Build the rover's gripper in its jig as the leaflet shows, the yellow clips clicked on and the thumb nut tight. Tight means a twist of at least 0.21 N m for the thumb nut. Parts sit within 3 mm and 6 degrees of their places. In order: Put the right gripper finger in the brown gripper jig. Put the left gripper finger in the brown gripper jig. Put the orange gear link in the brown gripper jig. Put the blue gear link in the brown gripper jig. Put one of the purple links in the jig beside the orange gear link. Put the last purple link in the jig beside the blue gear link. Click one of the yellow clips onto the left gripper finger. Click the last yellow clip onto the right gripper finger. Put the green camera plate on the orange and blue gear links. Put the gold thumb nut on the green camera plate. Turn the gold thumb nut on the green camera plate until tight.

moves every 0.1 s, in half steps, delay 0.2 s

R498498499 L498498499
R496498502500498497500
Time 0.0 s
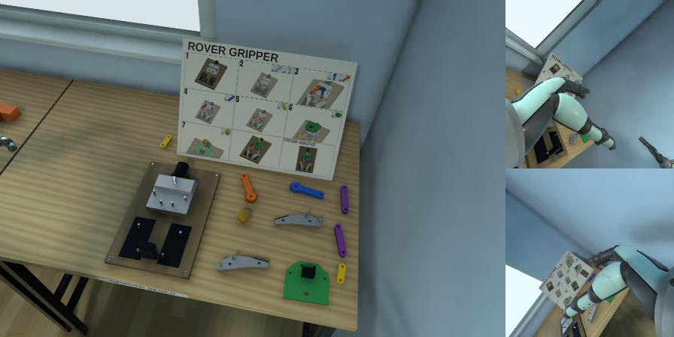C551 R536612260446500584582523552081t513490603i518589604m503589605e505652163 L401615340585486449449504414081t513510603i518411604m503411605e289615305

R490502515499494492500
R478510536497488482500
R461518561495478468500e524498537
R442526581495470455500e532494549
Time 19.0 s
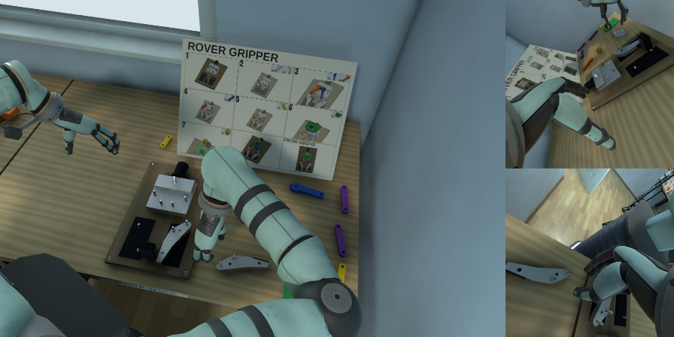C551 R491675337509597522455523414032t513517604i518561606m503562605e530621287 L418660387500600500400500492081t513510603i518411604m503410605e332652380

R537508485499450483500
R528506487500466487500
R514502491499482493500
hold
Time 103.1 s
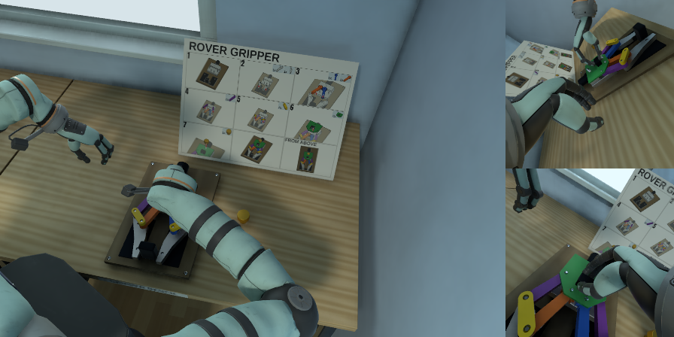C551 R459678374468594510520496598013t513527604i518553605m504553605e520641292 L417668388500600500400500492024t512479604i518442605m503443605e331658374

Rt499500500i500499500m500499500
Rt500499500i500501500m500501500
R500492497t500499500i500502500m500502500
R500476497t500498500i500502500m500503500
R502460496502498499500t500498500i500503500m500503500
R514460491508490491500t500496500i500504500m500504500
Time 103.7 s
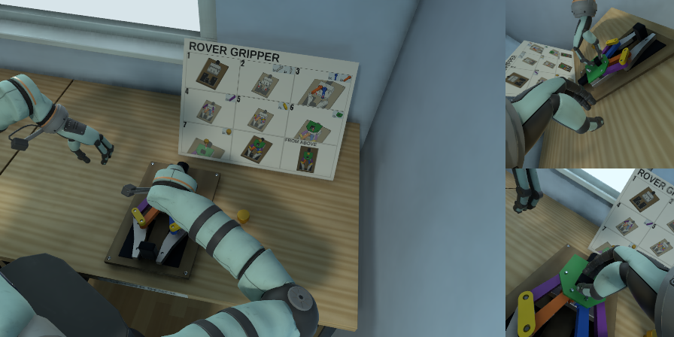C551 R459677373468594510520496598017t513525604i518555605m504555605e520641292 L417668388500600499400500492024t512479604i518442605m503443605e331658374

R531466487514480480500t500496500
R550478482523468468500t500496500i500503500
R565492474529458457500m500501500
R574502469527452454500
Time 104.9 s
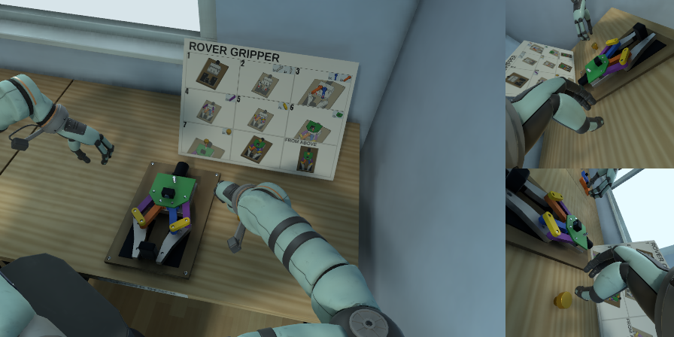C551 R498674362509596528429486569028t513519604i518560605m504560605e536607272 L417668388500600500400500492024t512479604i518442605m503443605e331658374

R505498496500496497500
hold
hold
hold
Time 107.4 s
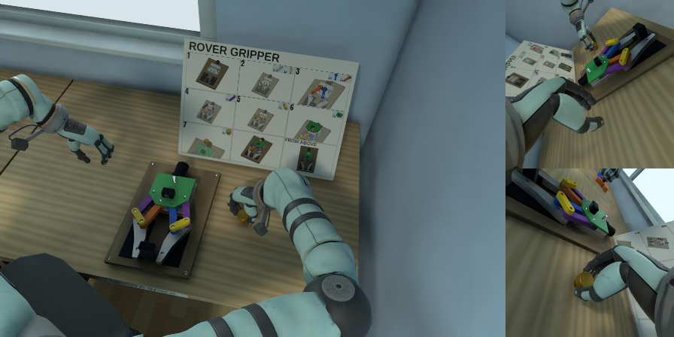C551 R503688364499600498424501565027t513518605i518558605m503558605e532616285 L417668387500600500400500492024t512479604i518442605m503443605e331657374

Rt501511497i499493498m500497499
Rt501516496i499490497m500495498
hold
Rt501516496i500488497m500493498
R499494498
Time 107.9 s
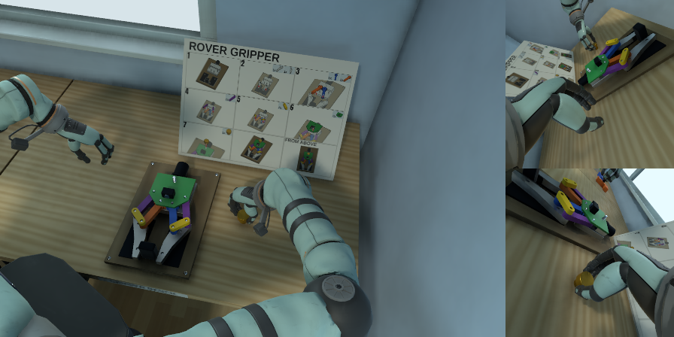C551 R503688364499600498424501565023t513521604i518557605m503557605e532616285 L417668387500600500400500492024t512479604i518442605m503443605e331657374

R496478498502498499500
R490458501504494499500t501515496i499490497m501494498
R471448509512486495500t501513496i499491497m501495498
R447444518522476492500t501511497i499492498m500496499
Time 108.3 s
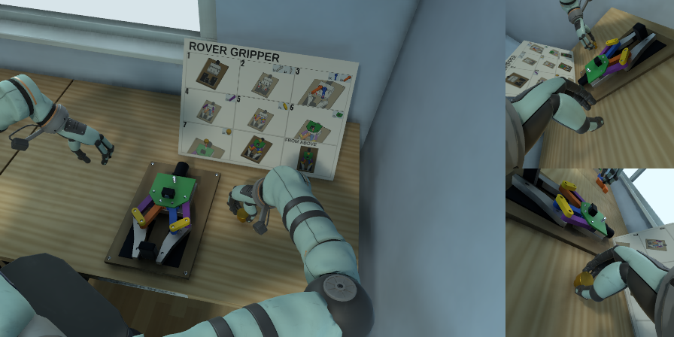C551 R503686364500600499423500564023t513521604i519556605m503556605e532615285 L417668387500600500400500492024t512479604i518442605m503443605e331657374

R424446528535468489500i499493499e496484517
R411450534538464486500t501513497i499492498
R406456537515460493500t501514496i499491497m501495498
R407460542487460500500t501513497
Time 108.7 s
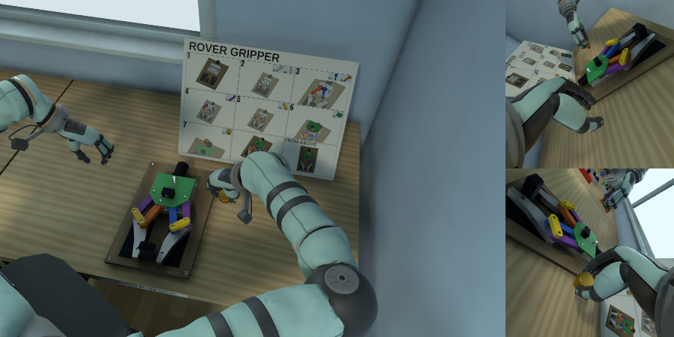C551 R490674370505598520412495547023t513520604i518556606m503556605e532611286 L417668387500600500400500492024t512479604i518442605m503443605e331658374

R413468542471464503500t501512497i500492497m501496498
R420476539467470501500t501514497i500491498
R432490531474476501500t501516496i500490497m500495498
R450506521486484499500
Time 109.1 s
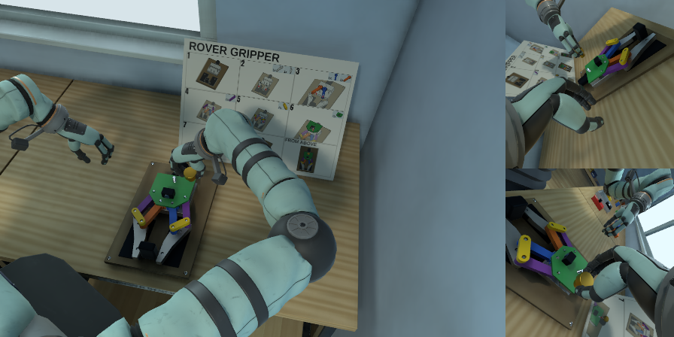C551 R470667380501599510402499520023t513520604i518556605m504556605e522610304 L417668388500600500400500492024t512479604i518442605m503443605e331658374

R474516509494490500500m500494498
R493520501i499490497
R500512497
R502502496e497512500
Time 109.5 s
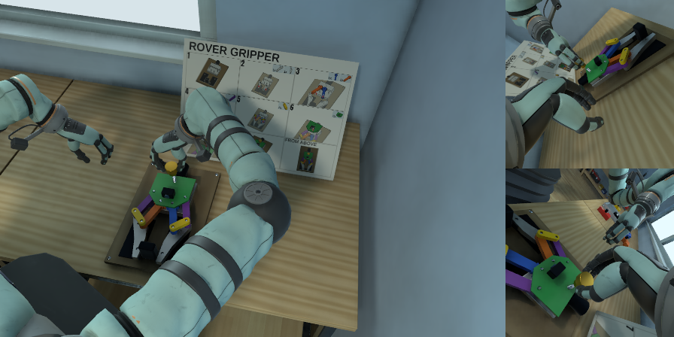C551 R461670384500600499400500509023t513520604i518556605m504556605e509612317 L417668388500600500400500492024t512479604i518442605m503443605e331657374

hold
hold
R500502497499500498500
R502506499496502498500
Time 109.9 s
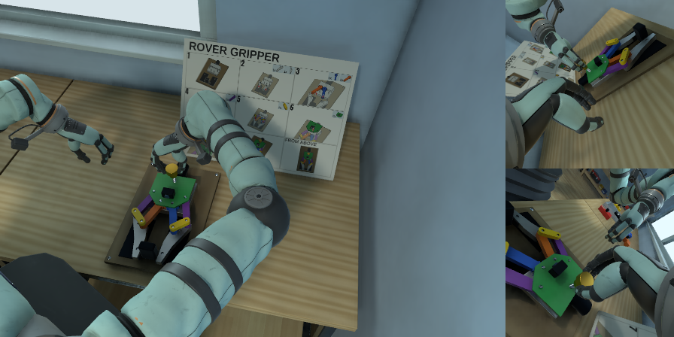C551 R461671384500600500400500509023t513520604i518556605m504556605e508614317 L417668388500600500400500492024t512479604i518442605m503443605e331657374

R502508499496502498500
R500508497
R499510496
R499510496
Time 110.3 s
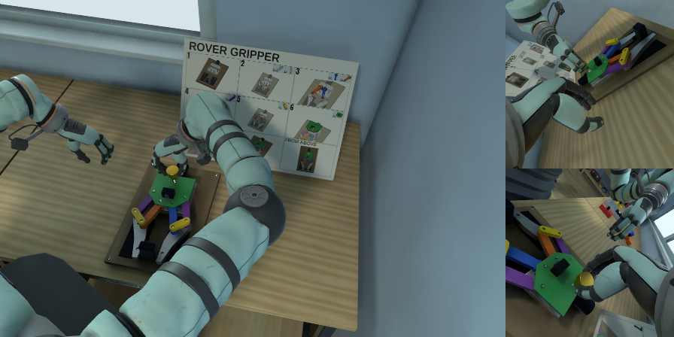C551 R461673384501600497400502509023t513520604i518556605m504556605e507615318 L417668388500600499400500492024t512479604i518442605m503443605e331657374

hold
hold
hold
R499498498500542500500
R499498498502586499500
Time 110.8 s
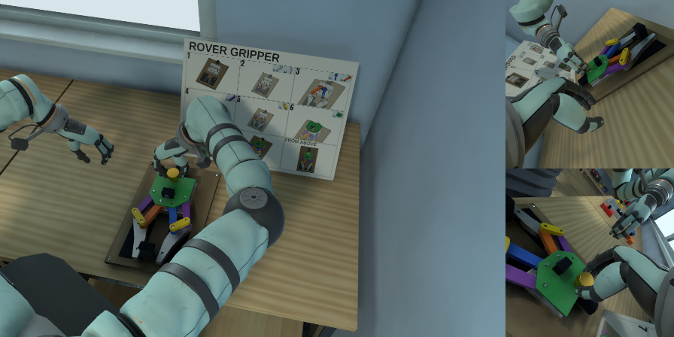C551 R461675384501600497400502510023t513520604i518555605m504556605e506617318 L417668388500600500400500492024t512479604i518442605m503443605e331657374

R500498497502600499500e541436471
R502498499501592502500t501515496i499492498m500496499
R500498497501556502500
R500498497501518502500
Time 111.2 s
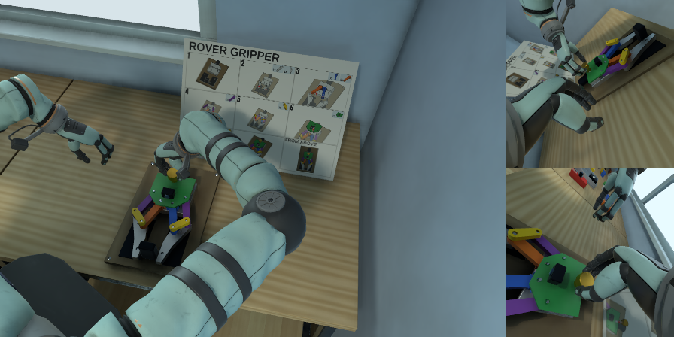C551 R461675384501600497418503558023t512520604i518555605m504556605e514609313 L417668387500600500400500492024t512479604i518442605m503443605e330658374

Re497494503
R500498497500500500500t503514497
R500498497
Rt502510498i500494499m500497499
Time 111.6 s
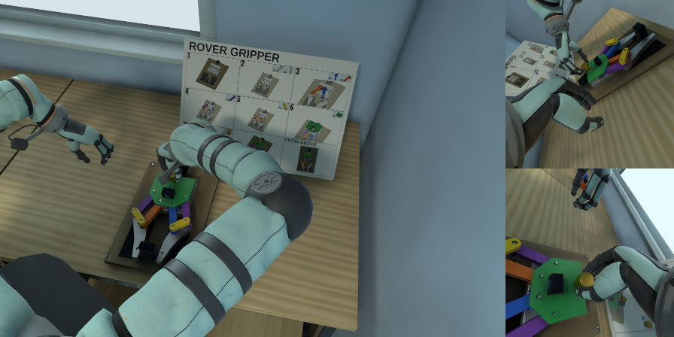C551 R461675384499600497435501576023t512520604i518555605m503556605e514600313 L417668388500600499400500492024t512479604i518442605m503443605e331658374

Rt500504500i500498500m500499500
Rt499500500i500501500m500501500
Rt500499500i500501500m500501500
Rt500498500i500502500m500502500
Rt500498500i500502500m500503500
Rt500496500i500506500m500505500
Rt501497500
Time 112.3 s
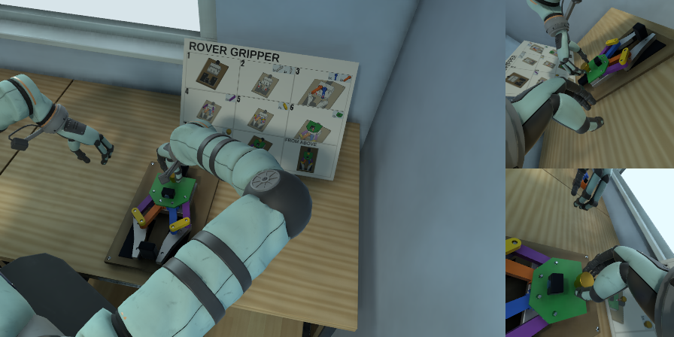C551 R461676384499600497435502576028t512518605i518558606m503558605e513600313 L417668388500600499400500492024t512479604i518442605m503443605e331657374

Rt501499500
hold
R500498497500494500500
R500498497500464500500
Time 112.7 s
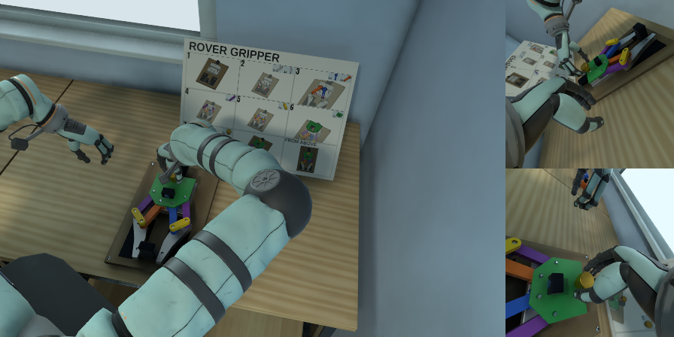C551 R461676384499600497435502576035t512515605i518563606m503563605e513600313 L417668388500600500400500492024t512479604i518442605m503443605e331657374

R502498496501430502500
R503498497503414503500
R504498502503418503500
R504500520501448502500
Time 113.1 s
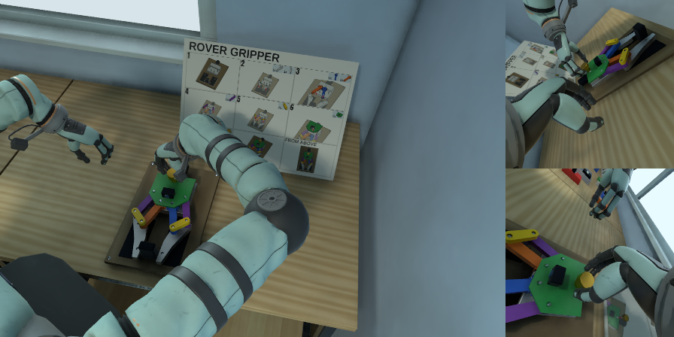C551 R461676384500600497412501548035t513515605i518563606m503563605e514610313 L417668387500600500400500492024t512479604i518442605m503443605e331657374

R501500538
R485498529502498499500
R467496504e481510511
R469496466
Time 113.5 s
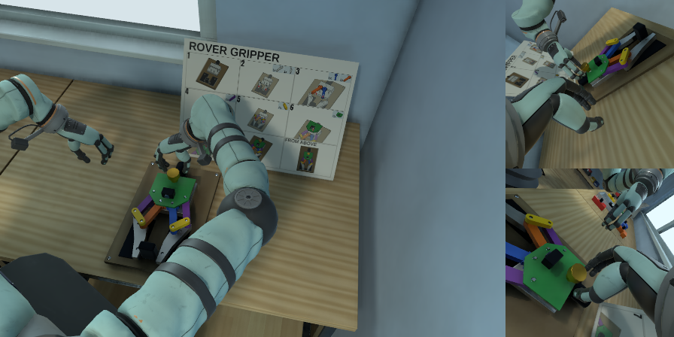C551 R461676390499600498402499518035t513515605i518563606m503563605e504619319 L417668388500600500400500492024t512479604i518442605m503443605e331657374

R483496433
R510498437t507502500
R528496456t515509501
R540494479t511510500
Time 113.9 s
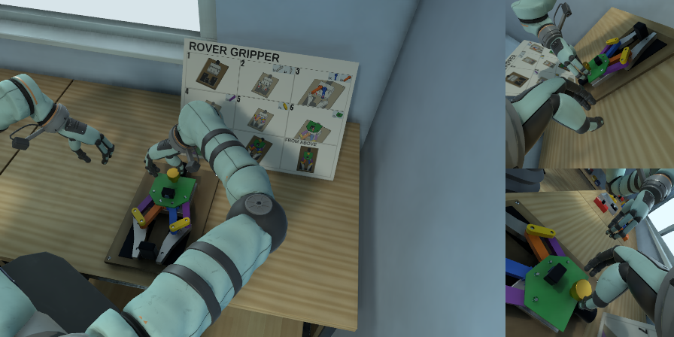C551 R457676383500600499402500518045t500506603i518563606m503563605e508619317 L417669388500600499400500492024t512479604i518442605m503443605e331657374

R544498502t503503500
R535500538t500500501
R524502566t498499500
R502502558i498497499m499489498
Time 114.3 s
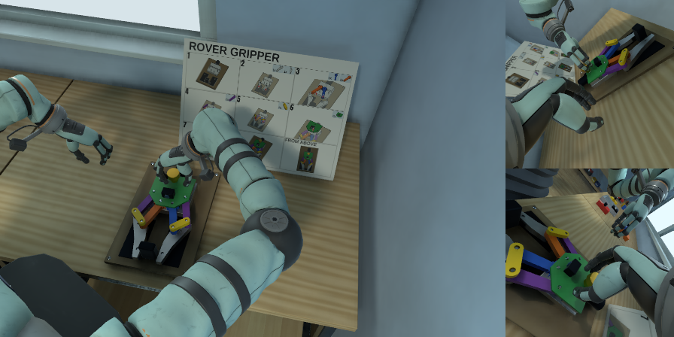C551 R465676380499600499402499518038t515517604i518563606m505571606e513620312 L417668387500600500400500492024t512479604i518442605m503443605e330657374

R476500533i497489499
R458496509m500499500e476492518
R453494490i500499500e491490508
R461494457e526494484
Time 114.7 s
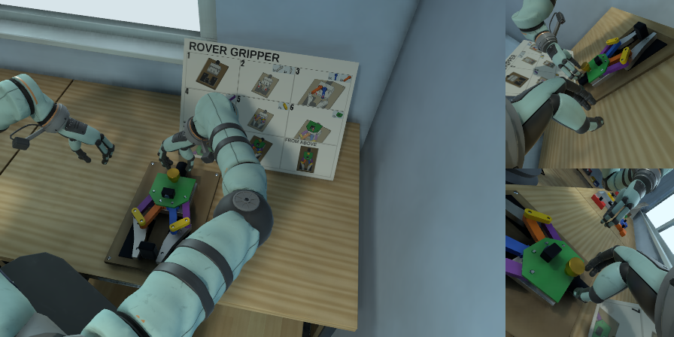C551 R463677391499600498402499518034t513516604i518563605m503562605e503621320 L417669388500600499400500492024t512479604i518442605m503443605e331657374

R482496432e551496465
R508498438e548498464
R529496457t515510502
R541496481t511511500
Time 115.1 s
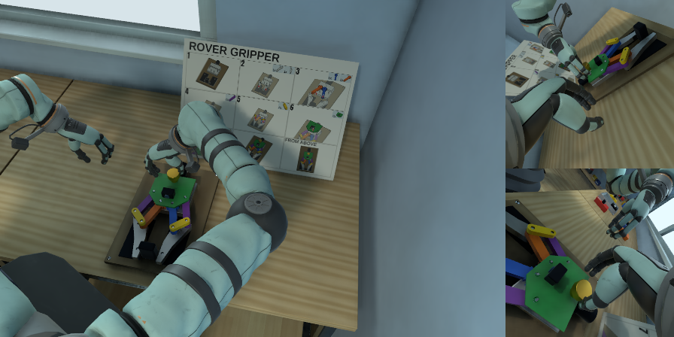C551 R457676383500600499402500518044t501506603i518562605m503563605e508619317 L417669388500600499400500492024t512479604i518442605m503443605e331657374

R544498502t503503500
R535500538t500499500
R524500566t498498500
R502502558i499497500m499489498
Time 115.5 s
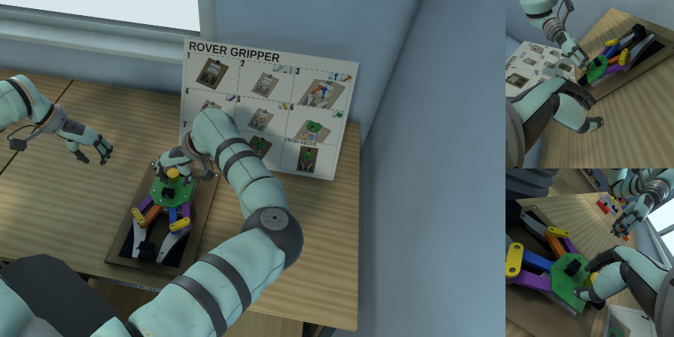C551 R465676380499600499402499518037t515517604i518563605m505571606e513619312 L417668387500600500400500492024t512479604i518442605m503443605e330658374

R476502533i498489500
R458496509i499495500m500499500
R453494490i500499500
R464494457i500501500e524490485
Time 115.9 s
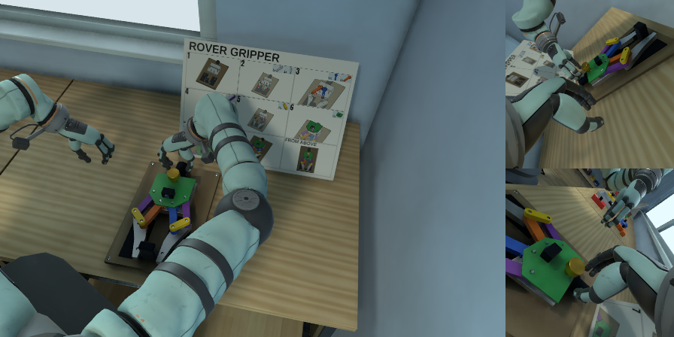C551 R462677391499600498402499518034t513515604i518563606m504562605e503621320 L417669388500600499400500492024t512479604i518442605m503443605e331658374

R482496432m500501500e551488465
R508498438e548494464
R529496457t515511502
R541496481t510511500
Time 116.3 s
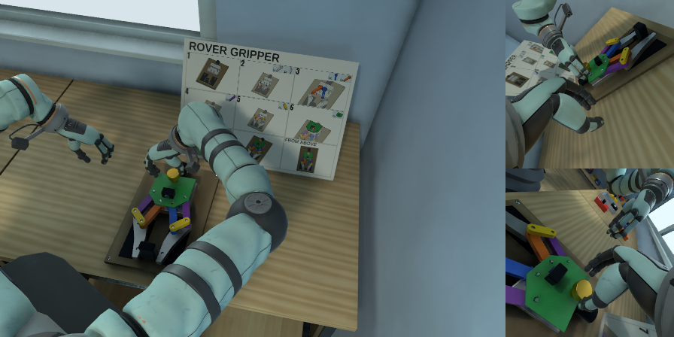C551 R457677383500600499402500518045t502505603i518563606m504563605e508618317 L417669388500600499400500492024t512479604i518442605m503443605e331657374

R544498502t502503500
R537500537
R524500566m499495499
R501502560t498499500m499488498
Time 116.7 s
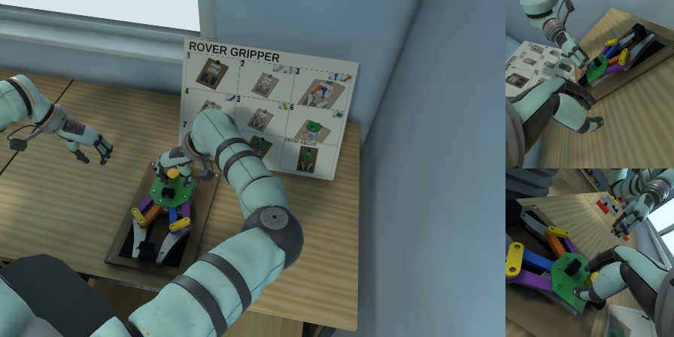C551 R465676380499600499402499518038t515517604i518563606m505572606e513619312 L417668387500600500400500492024t512479604i518442605m503443605e330658374

R479502534t499499500i498489499m499494499
R479496510m500499500
R490494498i500499500
hold
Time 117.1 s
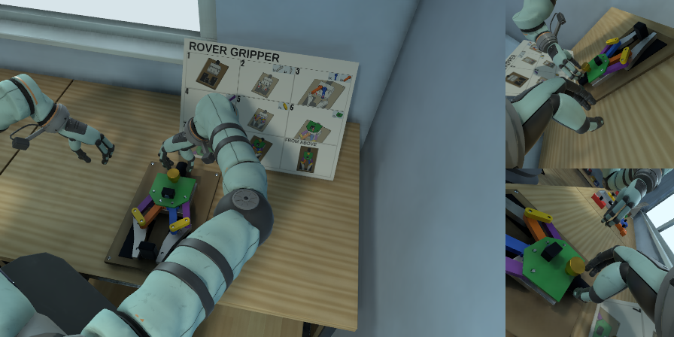C551 R463677391499600498402499518034t513516604i518563605m503562605e503620320 L417669388500600499400500492024t512479604i518442605m503443605e331658374

hold
R477496498
R459496492
R465496462e522488486
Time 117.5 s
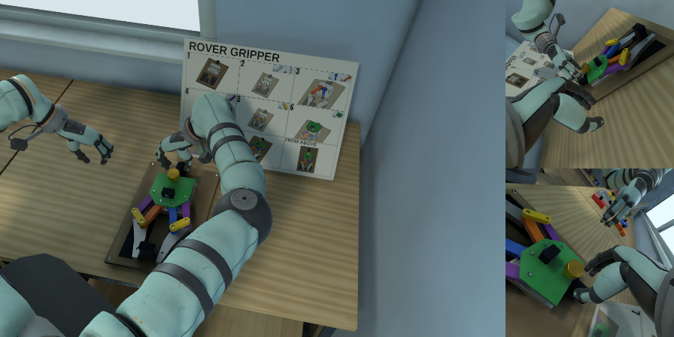C551 R462677391499600499402500518035t513515604i518563605m504563605e503620320 L417668387500600500400500492024t512479604i518442605m503443605e331658374

R482494432e553484466
R508496435
R529494454t515508502
R540492476t515512501
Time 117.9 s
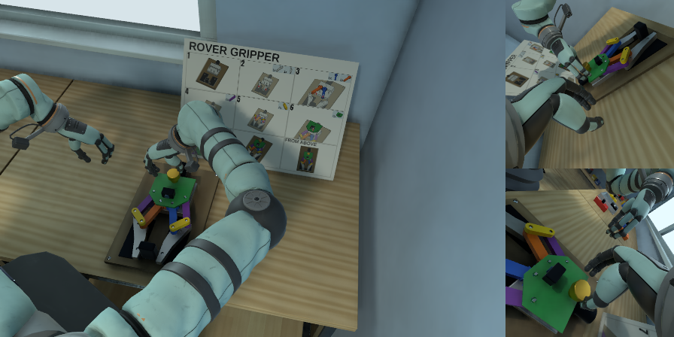C551 R457677383500600499402500518044t497506602i518563605m504563605e507618317 L417669388500600499400500492024t512479604i518442605m503443605e331657374

R544496499t505504500
R535502538t501500500
R524502569499502498500t498499500
R501502560t498499500m499490499
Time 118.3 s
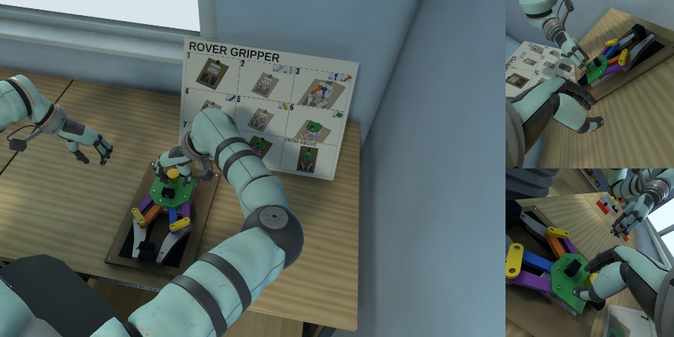C551 R464676380499600499402499518037t515517605i518563605m505571606e513618312 L417668387500600500400500492024t512479604i518442605m503443605e330658374

R476502533i498490499
R458496509m500499500
R453494490i500499500
R462494458i500501500m500501500e524490485
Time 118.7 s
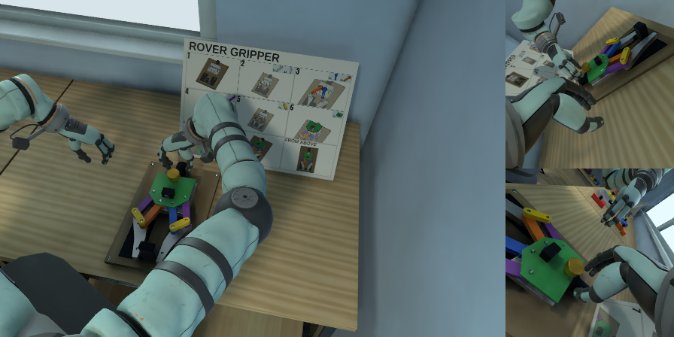C551 R462677391499600498402500519034t513516605i518563605m504562605e503620320 L417669388500600499400500492024t512479604i518442605m503443605e331658374

R482496432e551486467
R508496438
R528494456t515508502
R540496476t514512500
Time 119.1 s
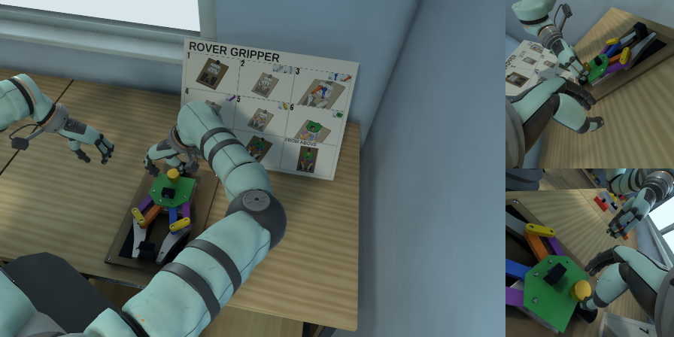C551 R457677383501600499402501518044t498506603i518563605m504563605e508618317 L417669388500600499400500492024t512479604i518442605m503443605e331658374

R545498501t504504500
R535500538t501500500
R523502567t498499500
R501502560t498499500i499497500m499489499
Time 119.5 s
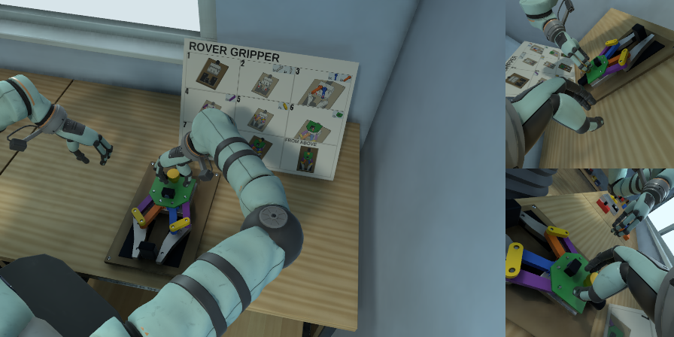C551 R464676380500600499402500518038t515517604i518563605m505571606e513618312 L417668387500600500400500492024t512479604i518442605m503443605e330658374

R476500533i498490500m499495499
R458496509m500499500
R453494490i500499500
R462494458e524488485
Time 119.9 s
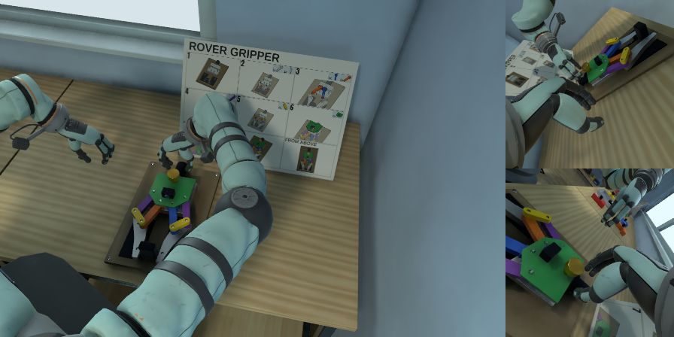C551 R462677391499600498402500518034t513516604i517563605m503562605e503620320 L417669388500600499400500492024t512479604i518442605m503443605e331658374

R482496432
R508498438i500501500
R529496454t515507502
R540494476t515511501
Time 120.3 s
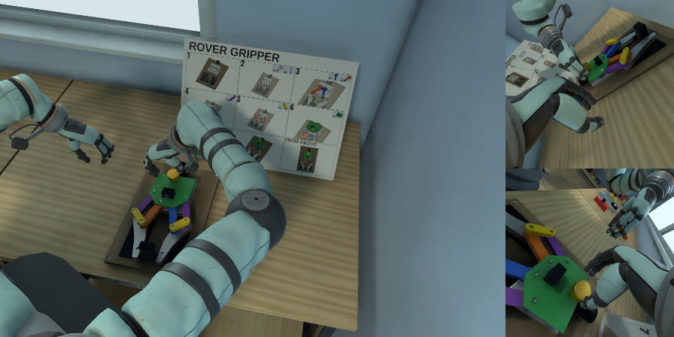C551 R457677383501600499402501518043t498507603i518563605m504563605e507618317 L417669388500600499400500492024t512479604i518442605m503443605e331657374

R545496501t505504500
R535500538t501500500
R524502569t498499500
R501502560m498489499
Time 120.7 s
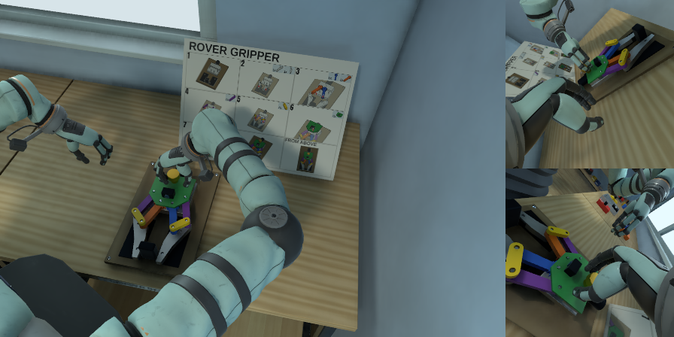C551 R465676380500600499402500518038t515517605i517563605m505571606e513618312 L417668387500600500400500492024t512479604i518442605m503443605e330657374

R475502532i498490499m499495499
R458496509i500496500m500499500e474494519
R453494490i500499500m500501500e489492509
R462494458e524492485
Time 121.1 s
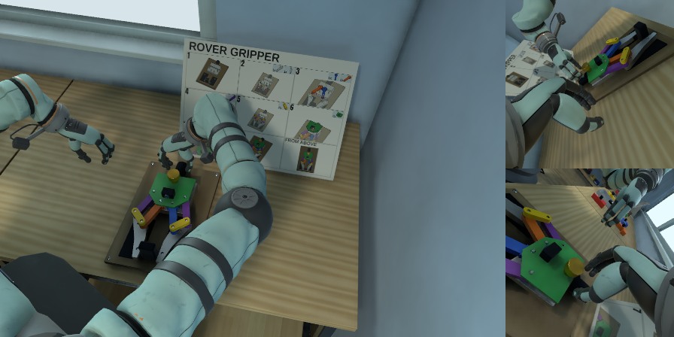C551 R462677391499600498402500518034t513516605i517563605m503562605e503620320 L417669388500600499400500492024t512479604i518442605m503443605e331658374

R482496432e551492465
R508498438e548496464
R528496456t518509502e535500470
R540496476t513512500e521504482
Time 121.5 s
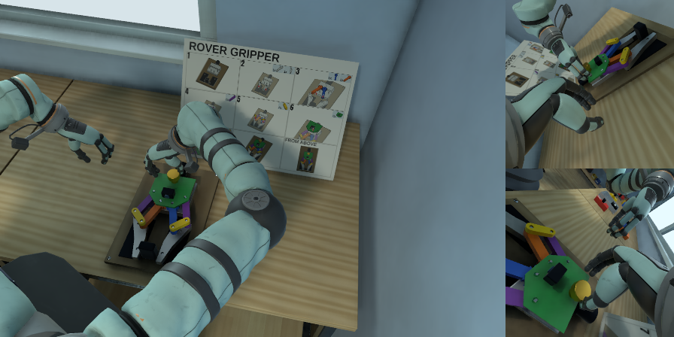C551 R457677383500600499402501518045t499505603i518563605m503563605e507618317 L417669388500600499400500492024t512479604i518442605m503443605e331657374

R545496501t503504500
R536500540t499500500
R524500569
R501502560t498499500m499489498
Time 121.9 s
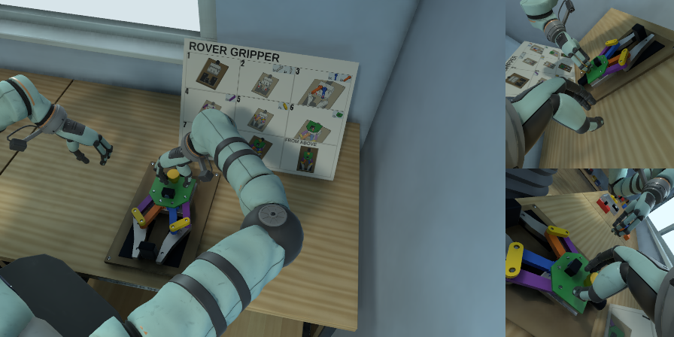C551 R464676380499600499402500518038t515517604i518563605m505571606e513618312 L417668387500600500400500492024t512479604i518442605m503443605e330658374

R477502532i498490499
R479496510m500499500
Ri500499500
R496494495i500501500
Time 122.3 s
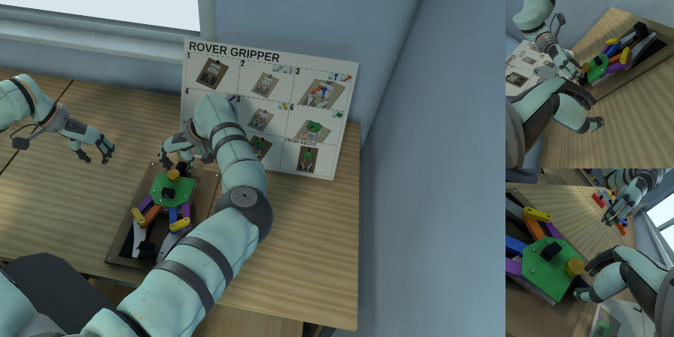C551 R463678391499600498402500518034t513516605i517563605m504562605e503620320 L417669388500600499400500492024t512479604i518442605m503443605e331658374

Rm500501500
R496498498
R479498497
R463498490500498500500
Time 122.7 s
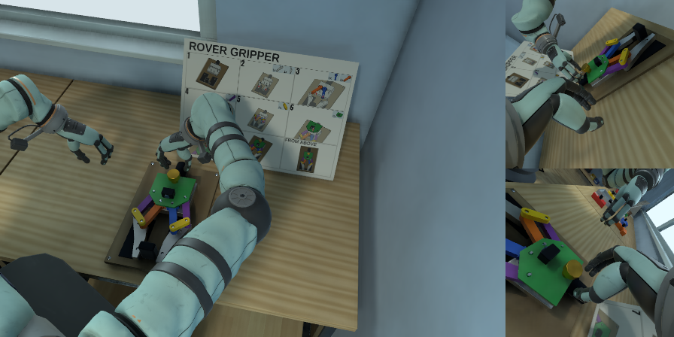C551 R462677391500600498402500519035t513516605i517563605m504563605e502619321 L417668387500600500400500492024t512479604i518442605m503443605e331658374

R466496460e522490486
R482494432
R510496437
R529494454t518506502
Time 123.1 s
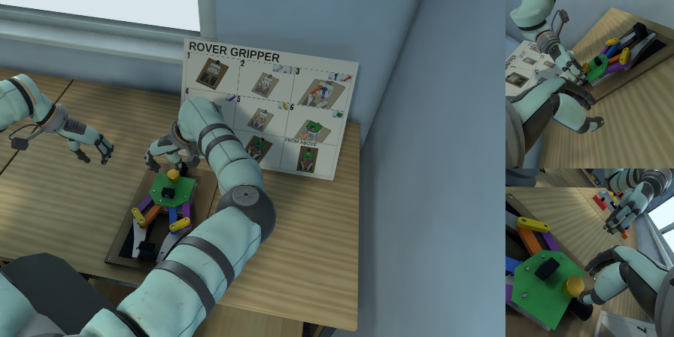C551 R456677387501600499402501518038t501513603i517563605m504563605e504618320 L417669388500600499400500492024t512479604i518442605m503443605e331658374

R539494475t517511501
R544498499t505505500
R536500540t500501500
R524500569t497499500
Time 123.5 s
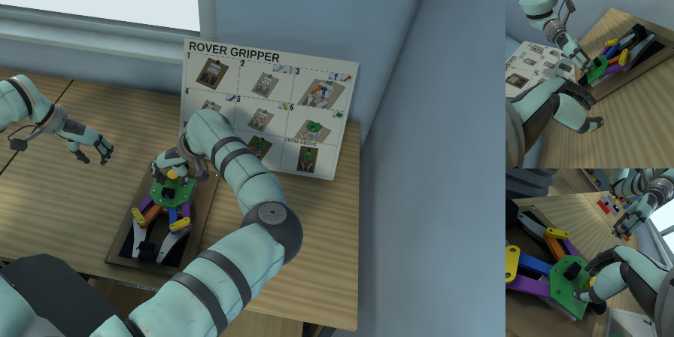C551 R463677379500600499402500518035t515516605i517563605m504564605e513617313 L417668387500600500400500492024t512479604i518442605m503443605e330657374

R501502560m499490499
R475502532i499490500
R457496508m500499500
R454494489i500499500
